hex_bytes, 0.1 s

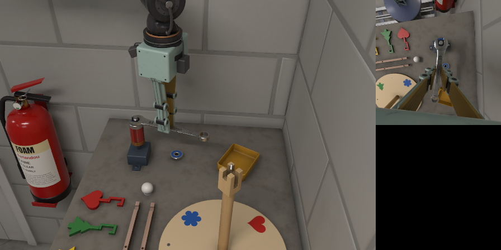R -58 591 764, -1 100 0, 38 0 93, 20. Base. Camera 756, 0 62 78, 100 0 0

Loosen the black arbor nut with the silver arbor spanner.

8038308047EC805774FFC800800800
